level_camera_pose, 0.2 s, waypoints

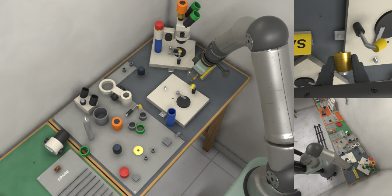R 195 1048 829, -37 92 13, -57 -11 -81, 29. Base. Camera 1118, 1 83 56, 100 -1 0
R549762457463592513443489419029 B500500500

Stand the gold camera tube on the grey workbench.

R556762455451585519449489415019
